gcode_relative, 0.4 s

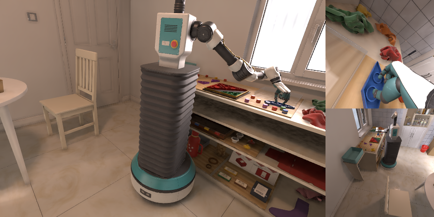R 341 -708 841, -1 -1 -100, -39 -92 2, 18, tips 15 24 124, 15 70 125, 6 44 74, -10 40 66, -21 39 59. Base. Camera -1063 -486 1215, 82 41 -40, 48 -88 7

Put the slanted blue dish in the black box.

G91 G1 X0.0 Y-0.1 Z-11.5
